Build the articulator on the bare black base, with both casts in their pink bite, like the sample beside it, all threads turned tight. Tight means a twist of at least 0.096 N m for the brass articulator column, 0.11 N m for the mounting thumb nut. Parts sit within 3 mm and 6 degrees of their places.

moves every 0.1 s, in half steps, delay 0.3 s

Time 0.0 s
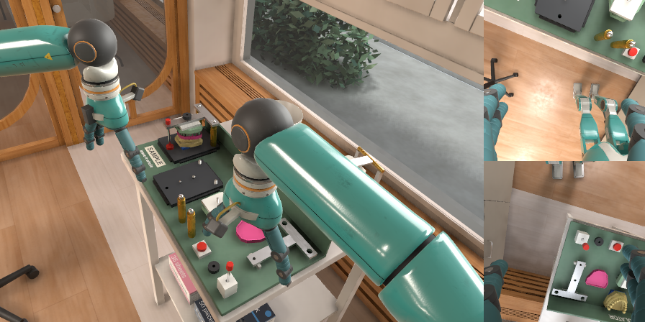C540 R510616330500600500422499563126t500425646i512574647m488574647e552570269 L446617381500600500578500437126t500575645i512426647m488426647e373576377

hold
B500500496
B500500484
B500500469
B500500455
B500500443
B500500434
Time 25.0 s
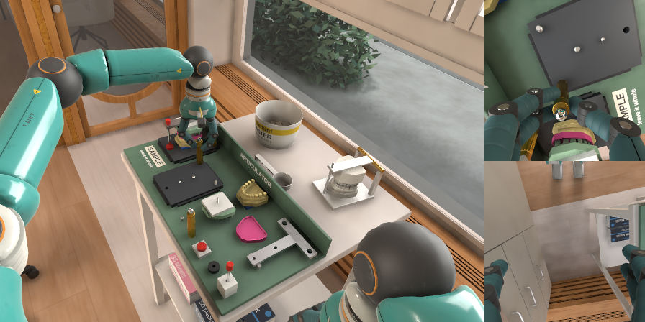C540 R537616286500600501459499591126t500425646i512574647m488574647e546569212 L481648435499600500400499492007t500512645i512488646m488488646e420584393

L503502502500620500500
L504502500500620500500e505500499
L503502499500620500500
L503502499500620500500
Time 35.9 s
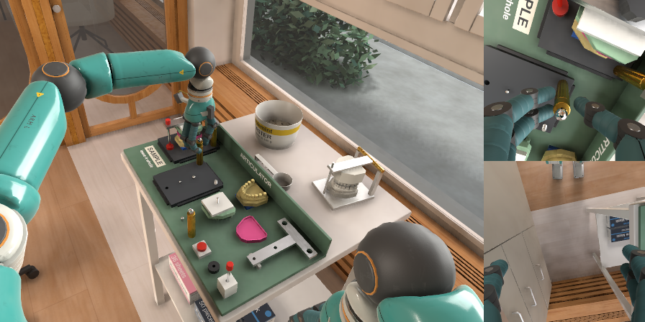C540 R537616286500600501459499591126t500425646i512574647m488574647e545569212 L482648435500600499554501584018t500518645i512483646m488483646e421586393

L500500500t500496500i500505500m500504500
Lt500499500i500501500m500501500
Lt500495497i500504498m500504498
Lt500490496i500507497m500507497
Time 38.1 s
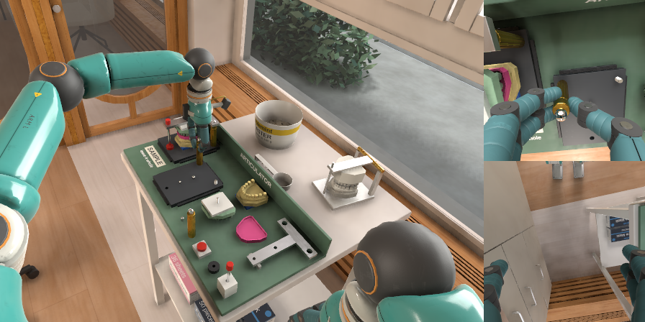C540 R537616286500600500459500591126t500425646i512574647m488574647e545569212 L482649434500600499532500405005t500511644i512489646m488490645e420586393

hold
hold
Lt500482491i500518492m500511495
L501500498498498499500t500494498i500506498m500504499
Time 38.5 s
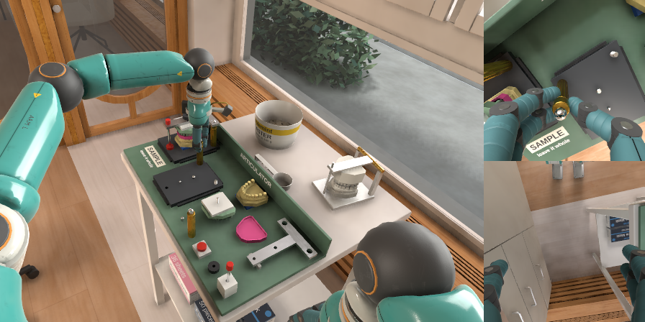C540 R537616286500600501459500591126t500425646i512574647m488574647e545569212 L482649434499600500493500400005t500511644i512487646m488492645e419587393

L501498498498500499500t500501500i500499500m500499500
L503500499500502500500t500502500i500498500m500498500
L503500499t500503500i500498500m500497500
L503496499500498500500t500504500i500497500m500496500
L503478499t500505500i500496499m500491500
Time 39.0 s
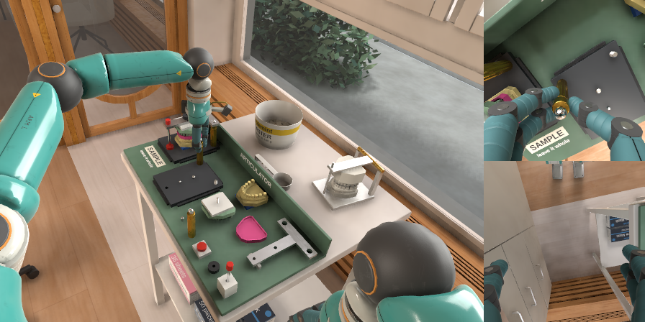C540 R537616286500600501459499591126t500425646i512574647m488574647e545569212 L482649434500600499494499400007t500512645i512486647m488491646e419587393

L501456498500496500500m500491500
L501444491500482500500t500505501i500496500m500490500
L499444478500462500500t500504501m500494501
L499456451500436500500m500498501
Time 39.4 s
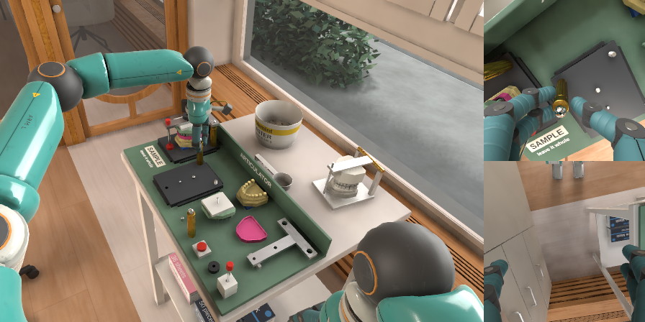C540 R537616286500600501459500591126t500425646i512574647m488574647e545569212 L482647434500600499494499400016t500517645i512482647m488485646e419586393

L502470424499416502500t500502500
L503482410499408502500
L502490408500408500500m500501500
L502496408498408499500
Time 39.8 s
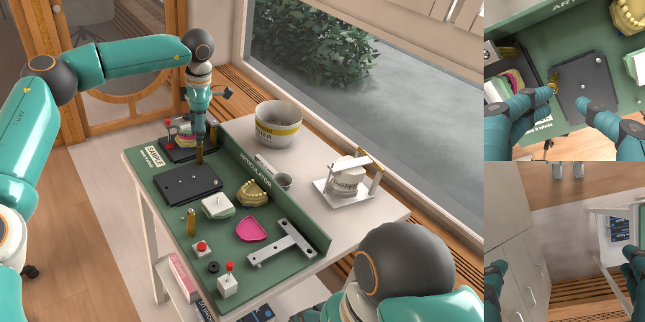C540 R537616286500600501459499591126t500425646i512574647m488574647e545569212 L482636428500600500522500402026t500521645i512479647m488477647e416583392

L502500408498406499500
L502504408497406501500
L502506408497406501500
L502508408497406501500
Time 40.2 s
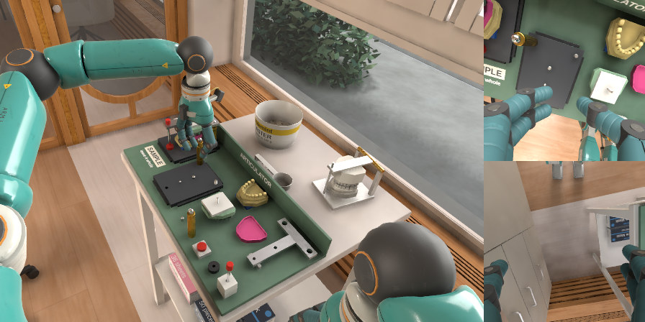C540 R537616286500600501459499591126t500425646i512574647m488574647e545569212 L483633408500600500578500438027t500523645i512479647m488478647e410580391

L501512409500406500500e504492498
L502520415500410500500
L501526440498430499500
L500530469497456501500
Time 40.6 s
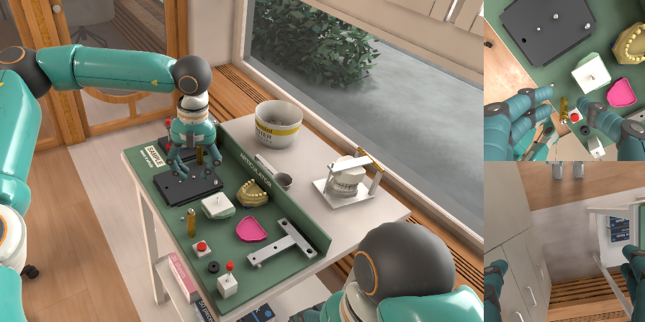C540 R537616286500600500459499591126t500425646i512574647m488574647e545569212 L483634388500600500600500503027t500523645i512479647m488478647e408579390

L499520490497480501500
hold
L500500500
L500500500500500500500
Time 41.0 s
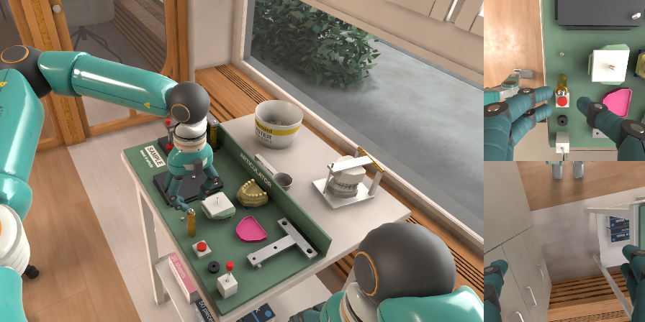C540 R537616286500600501459499591126t500425646i512574647m488574647e545569212 L483639375500600500586500552027t500523645i512479647m488478647e410578391

hold
L502502501
L502516501
L502532501502500501500
L502542501
L500542500
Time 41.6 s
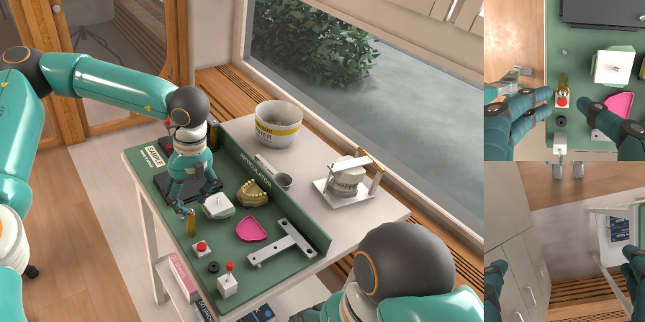C540 R537616286500600501459499591126t500425646i512574647m488574647e545569212 L483640375500600499584501554027t500523645i512479647m488478647e410579391

L499532502
L499522502
L500512500
hold
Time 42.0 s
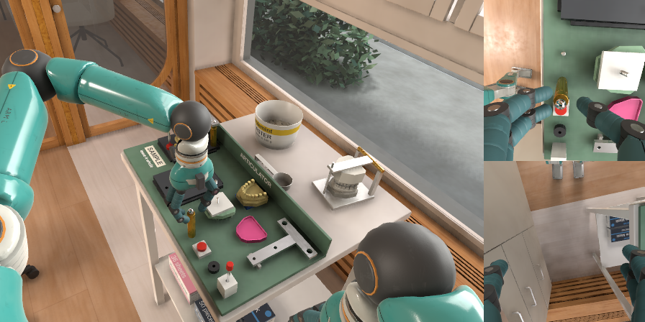C540 R537616286500600501459499591126t500425646i512574647m488574647e545569212 L484648375499600500584501554027t500523645i512479647m488478647e411580391

hold
Lt500496500i500504500m500504500
Li500505500m500505500
Lt500495500i500505500m500505500
Lt500495500i500505500m500505500
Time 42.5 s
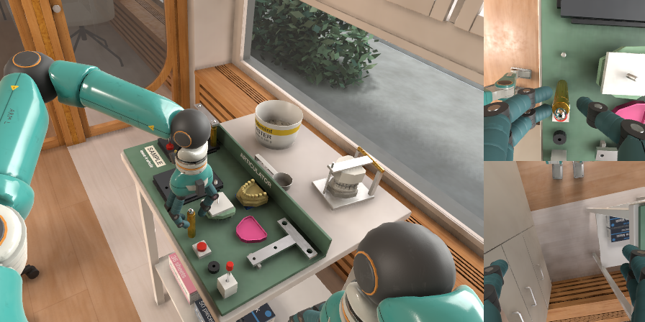C540 R537616286500600501459499591126t500425646i512574647m488574647e545569212 L483651375499600500584501554027t500523645i512479647m488478647e412581392

Lt500495500i500505500m500505500
Lt500496500i500505500m500505500
Lt500496500i500505500m500505500
Lt500499500i500501500m500501500
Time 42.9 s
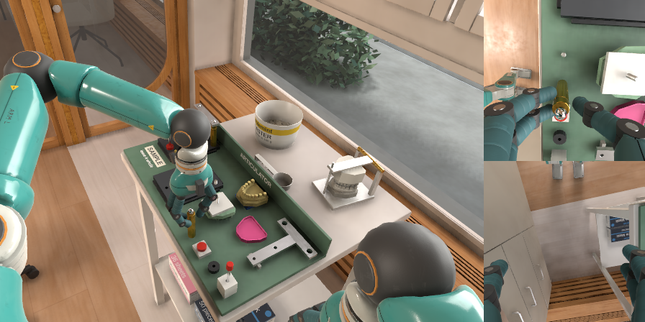C540 R537616286500600501459499591126t500425646i512574647m488574647e545569212 L483651375499600500584501554016t500517645i512484647m488484647e412581392

Lt500495498i500504498m500504498
Lt500490496i500507497m500507497
Lt500487494i500510495m500510495
hold
Li500510496m500510496
hold
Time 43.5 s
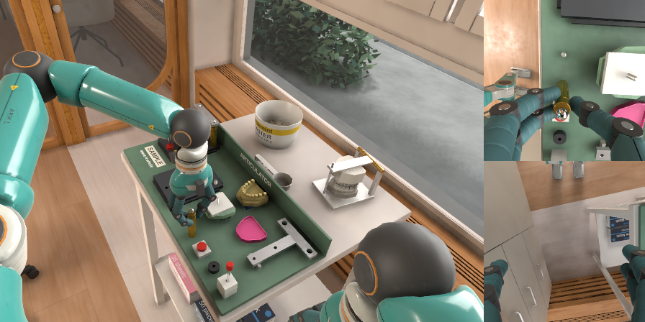C540 R537616286500600501459499591126t500425646i512574647m488574647e545569212 L483651375499600500584501554009t500513645i512488647m488488647e412581392

hold
L502480501500490500500
L501460505500476500500
L506450525500444500500
L512450547500414500500
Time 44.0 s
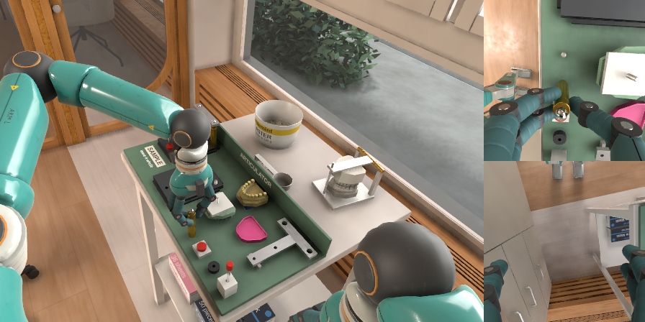C540 R537616286500600501459499591126t500425646i512574647m488574647e545569212 L483651375499600500584501554007t500512645i512488646m488488646e412581392

L516462563500400500500
L519476570500396500500
L518484574500394500500
L519490577500394500500e521496501
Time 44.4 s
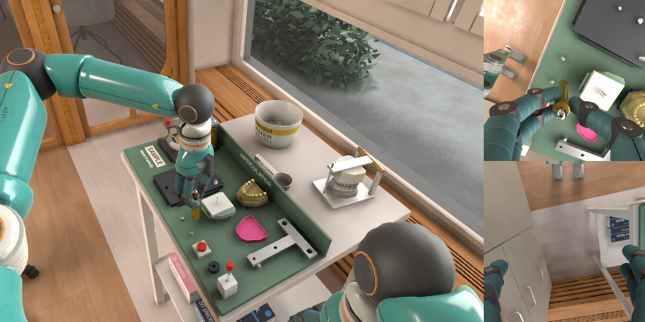C540 R537616286500600501459499591126t500425646i512574647m488574647e545569212 L485641382499600500549500587007t500512645i512488646m488488646e411580391

L519494577502396501500e524502503
L520496575503396499500e528504503
L518506574502396501500
L519508570503402499500
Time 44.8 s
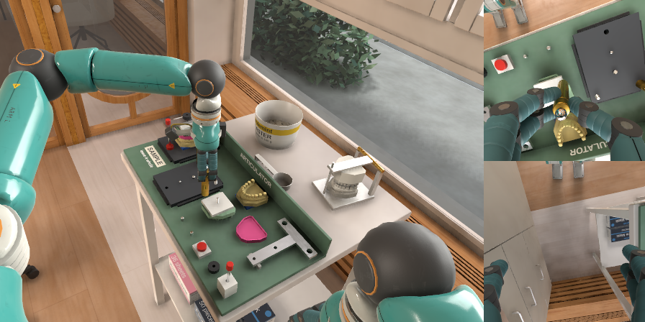C540 R537616286500600501459499591126t500425646i512574647m488574647e545569212 L489638398499600499472501596007t500512645i512488646m488488646e414580392

L512522549501424498500
L507528527501452498500
L501518510502476501500
hold
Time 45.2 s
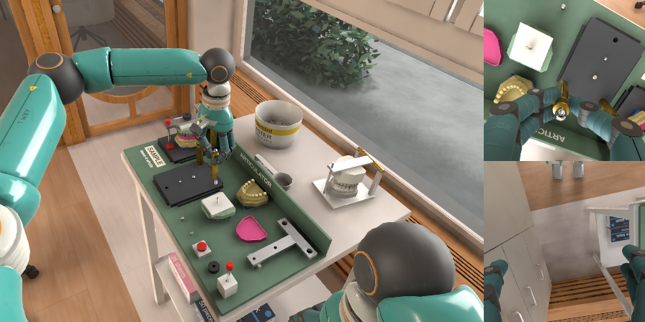C540 R537616286500600501459499591126t500425646i512574647m488574647e545569212 L493639414499600500414499552007t500512645i512488646m488488646e421582392

L501500498
hold
hold
L501506498
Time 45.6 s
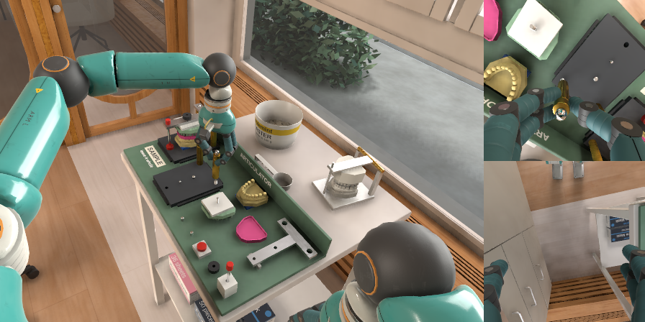C540 R537616286500600501459499591126t500425646i512574647m488574647e545569212 L494643416499600500407499537007t500512645i512488646m488488646e423583393

L501514498
L501512498
hold
hold
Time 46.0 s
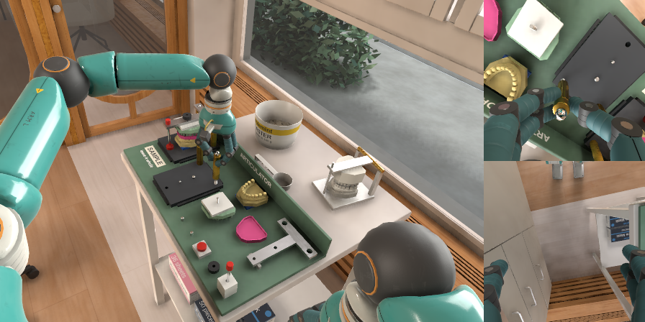C540 R537616286500600501459499591126t500425646i512574647m488574647e545569212 L494644416499600500407499538007t500512645i512488646m488488646e423583393

L499500497
L499504497
L500506500
L499506502
L500506500
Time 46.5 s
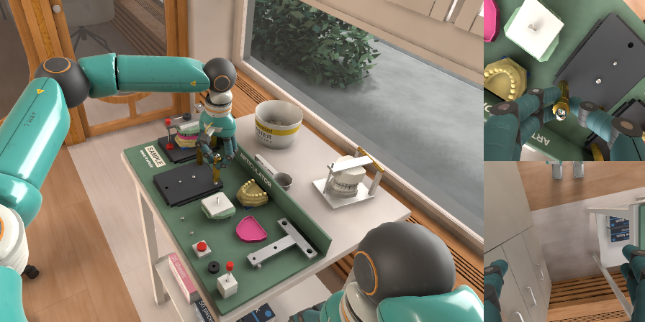C540 R537616286500600501459499591126t500425646i512574647m488574647e545569212 L494645415499600500407499538007t500512645i512488646m488488646e423584393

L500508500
hold
hold
L501500498
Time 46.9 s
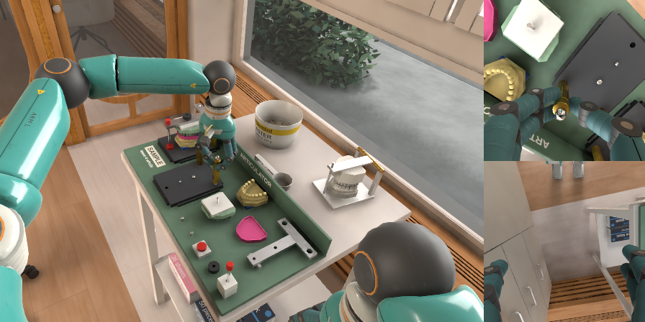C540 R537616286500600501459499591126t500425646i512574647m488574647e545569212 L494647415499600500407499538007t500512645i512488646m488488646e423584393

hold
L501500498500508500500
L500500500500546500500
L501500503500588500500
L501500503500608500500
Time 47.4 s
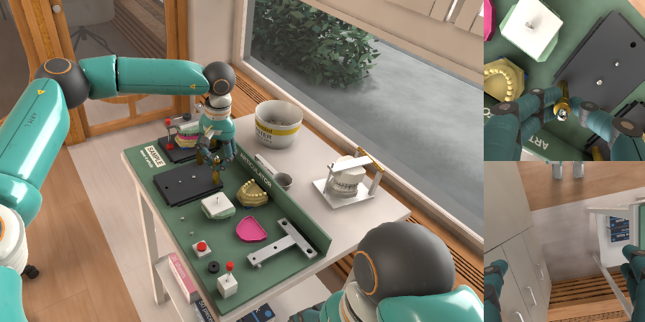C540 R537616286500600501459499591126t500425646i512574647m488574647e545569212 L494647416499600500408499538007t500513645i512489646m488488646e423584393

L502500501500612500500
L502500501500614500500
L502500501500614500500e500498500
Re502504501 L503500499500612500500
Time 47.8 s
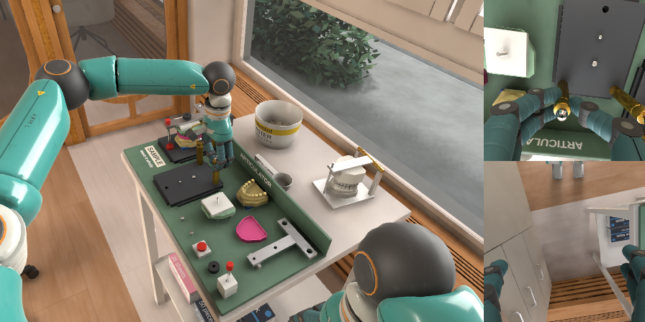C540 R537616286500600501459499591126t500425646i512574647m488574647e545569212 L494647416500600500449500586007t500513645i512489646m488489646e423585393

L503500499500612500500
L503500499500612500500e502502501
L503500499500614500500
L502500497500614500500
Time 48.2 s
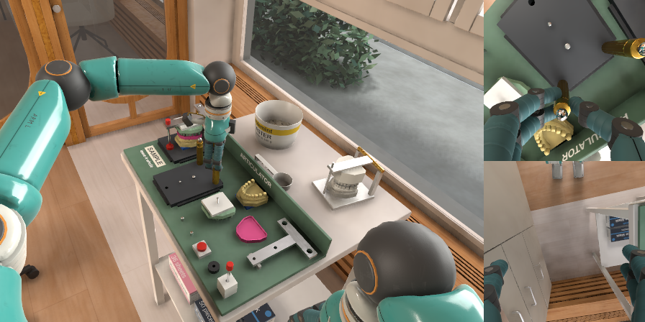C540 R537616286500600501459499591126t500425646i512574647m488574647e545569212 L495647416500600500530500595007t500513645i512489646m488489646e423585393

L502500497501612498500
L502500497501612498500
L501500498500612500500e500496500
L499500497500614500500
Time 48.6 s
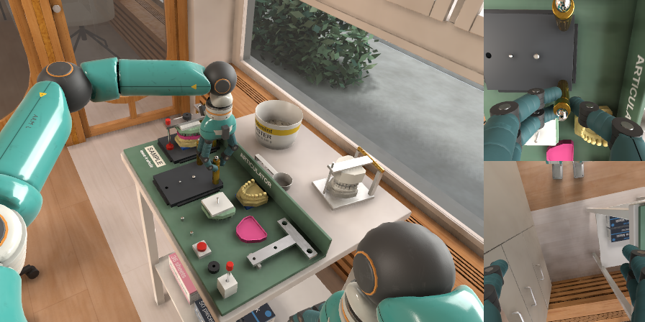C540 R537616286500600501459499591126t500425646i512574647m488574647e546569212 L495647416500600499591500540007t500513645i512489646m488489646e424586393

L499500497501614498500
L499500497501612498500
L499500497502612501500
L499500497502612501500
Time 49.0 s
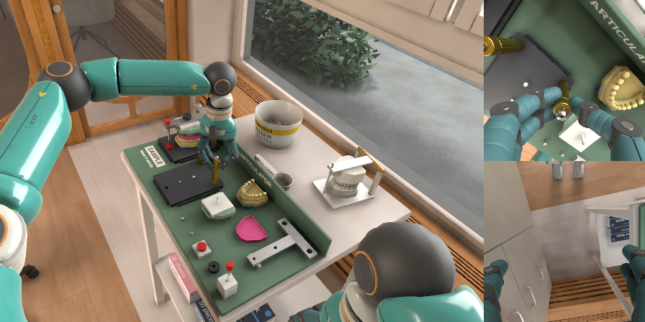C540 R537616286500600501459499591126t500425646i512574647m488574647e545569212 L495647415500600499591500459007t500513645i512489646m488489646e423586393

L498500499500612500500
L498500499500614500500
L498500499500614500500e496494500
L497500501500612500500
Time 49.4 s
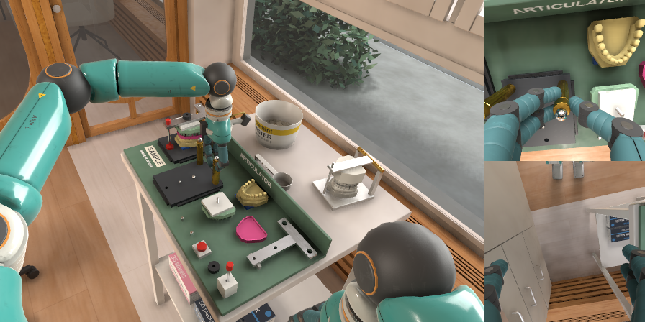C540 R537616286500600501459499591126t500425646i512574647m488574647e545569212 L495647415500600500530500405007t500513645i512489646m488488646e423587394

L497500501500612500500
L497500501500612500500
L499500502500606500500t500490496i500507498m500507498
L499500502500568500500t500497499i500502499m500502499
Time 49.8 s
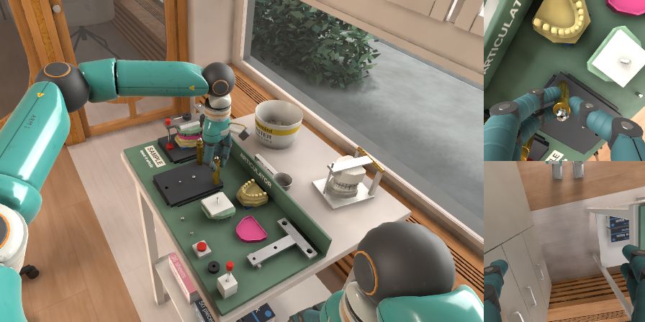C540 R537616286500600501459499591126t500425646i512574647m488574647e545569212 L494647415500600500449500414007t500513645i512489646m488489646e422586394

L500498500500528500500t500501500i500499500m500499500
L500498500500504500500t500502500i500498500m500498500
L500498500500488500500t500503500i500497500m500497500
L501498498500448500500t500504500i500496500m500496500
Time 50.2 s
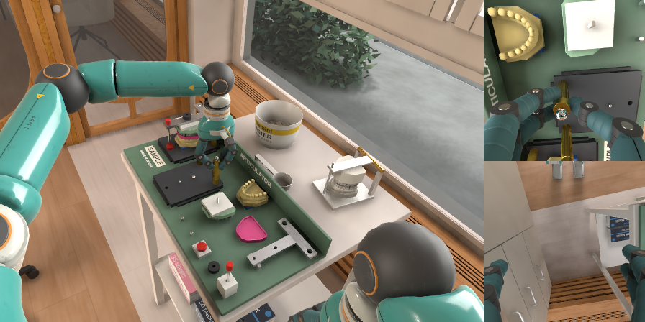C540 R537616286500600501459499591126t500425646i512574647m488574647e545569212 L494647415500600499408500460009t500513645i512488646m488488646e422587394

L501500498500406500500t500504500i500495500m500495500
L503500499500386500500
L503500499500382500500t500502500e503492499
L503500499498380499500
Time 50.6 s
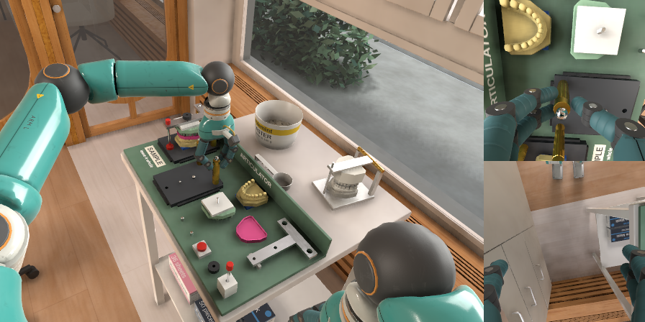C540 R537616286500600501459499591126t500425646i512574647m488574647e545569212 L494647415500600500422500438016t500517645i512484647m488484647e422587394

L503500499498380499500
L502502501499382502500
L503500502500382500500
L504500500500382500500
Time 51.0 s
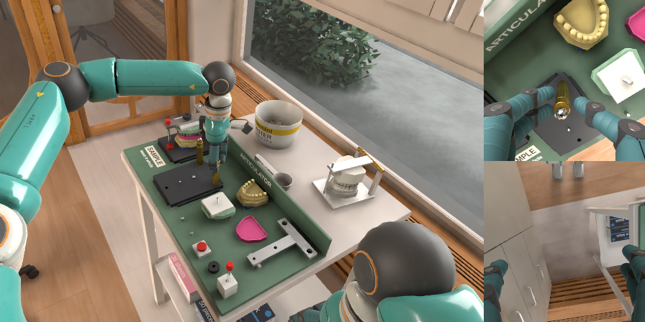C540 R537616286500600501459499591126t500425646i512574647m488574647e545569212 L494647415500600500499500400022t500520645i512481647m488481647e422586393

L502500501498382499500
Re500498500 L501500503498382499500e501492498
L501500503500380500500
L501498503499380502500
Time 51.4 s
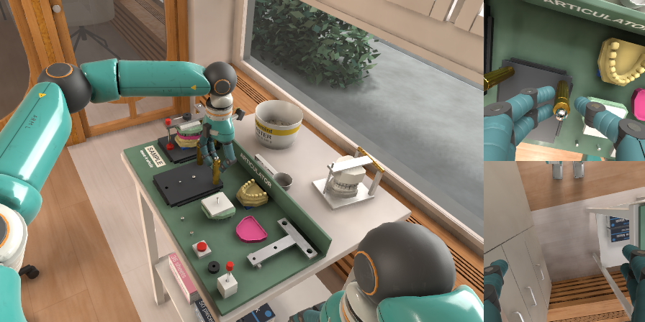C540 R537616286500600501459499591126t500425646i512574647m488574647e545569212 L495647415500600500576500435022t500520645i512481647m488481647e423587394

L498498503499382502500
L498502503500382500500
L499502502500382500500
L499500502500380500500
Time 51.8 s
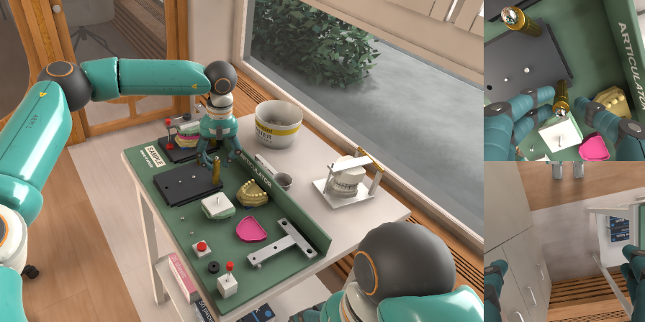C540 R537616286500600501459499591126t500425646i512574647m488574647e545569212 L495647416500600499598500519022t500520645i512481647m488481647e424586393

L497500501500380500500e497494501
Re502504501 L497500501498380499500
L497498501498382499500
L497500501499382502500
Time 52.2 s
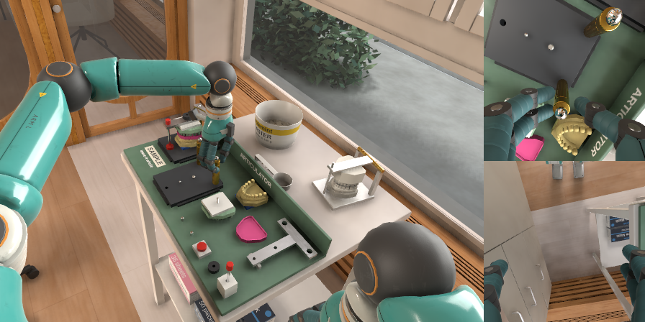C540 R537616286500600501459499591126t500425646i512574647m488574647e545569212 L495647416500600500547500588022t500520645i512481647m488481647e423586393

L498498499499382502500e497494501
L497500498498382499500
L498500499498380499500t500496500i500504500m500504500
L499504497499380502500i500505500m500505500
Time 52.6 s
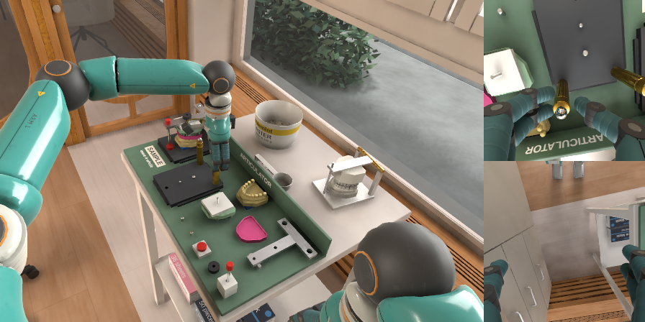C540 R537616286500600501459499591126t500425646i512574647m488574647e546569212 L494647416500600500461500592022t500520645i512481647m488481647e423585393

L500500496499390502500t500495500i500505500m500505500
L499498497500430500500t500495500i500505500m500505500
L498500499500472500500t500495500i500505500m500505500
L500500500500492500500t500501500i500505500m500505500
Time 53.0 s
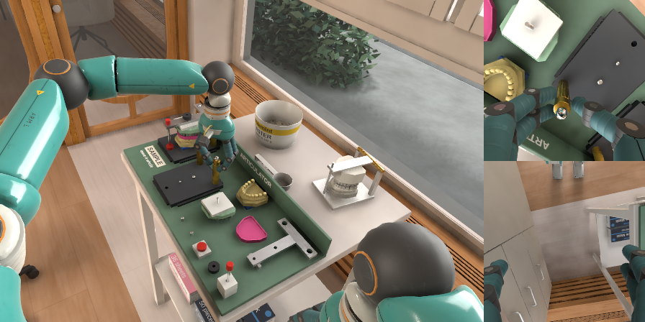C540 R537616286500600500459500591126t500425646i512574647m488574647e545569212 L494647416500600499404500529015t500517645i512485647m488484647e423585393

Lt500497499i500502499m500503499
Lt500492496i500505497m500506497
Lt500486494i500508496m500508496
Li500509496m500509496
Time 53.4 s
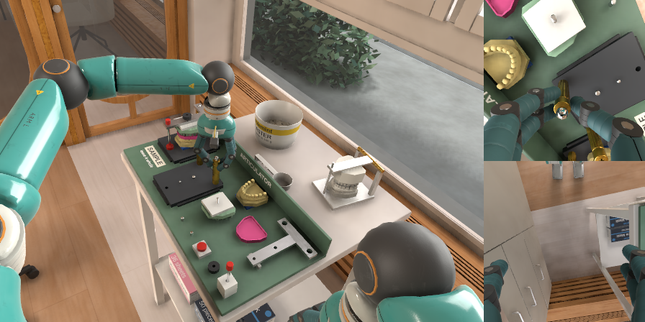C540 R537616286500600501459499591126t500425646i512574647m488574647e545569212 L494647415500600500400500506010t500515646i512488647m488488647e422585393

hold
Re500498500 L500500500500528500500e499492497
L501502503500574500500
L501502503501606498500
L501500503501618498500
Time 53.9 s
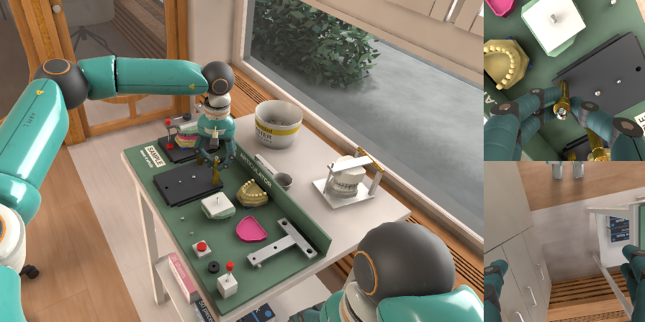C540 R537616286500600501459499591126t500425646i512574647m488574647e545569212 L494647415500600500400500507007t500513645i512489646m488489646e422585393

L503502502500620500500
L503502502502620501500
L503500502502620501500
L504500500500620500500
